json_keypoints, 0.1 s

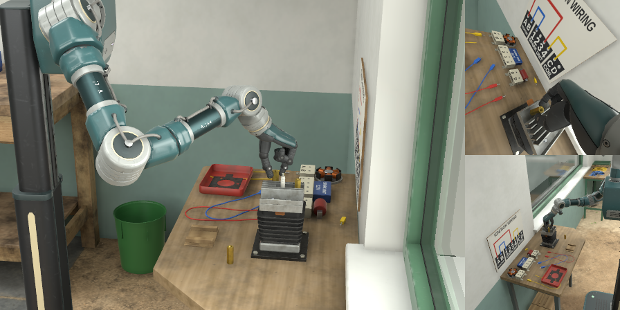R 523 -98 183, 0 -2 -100, 88 48 -1, 8, tips 14 31 124, 16 63 126, 7 45 63, -10 43 56, -22 41 51. Base. Camera 474 -1678 829, -3 93 -36, 100 4 0
{"arm": {"points": [523.7, -96.0, 302.9, 511.1, -104.5, 183.0, 535.5, -91.3, 182.7], "thumb": [14.0, 30.9, 124.0], "index": [16.2, 62.6, 125.7], "middle": [6.8, 44.7, 63.0], "ring": [-9.9, 42.9, 56.0], "little": [-21.6, 40.9, 51.2]}, "base": [0.0, 0.0, 0.000]}

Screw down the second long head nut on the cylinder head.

{"arm": {"points": [523.4, -97.1, 303.3, 515.6, -109.6, 183.4, 531.7, -86.2, 183.3], "thumb": [15.0, 30.2, 124.0], "index": [15.2, 63.5, 125.7], "middle": [6.8, 43.7, 67.0], "ring": [-9.9, 41.2, 61.5], "little": [-20.8, 39.4, 55.8]}, "base": [0.0, -0.1, 0.000]}
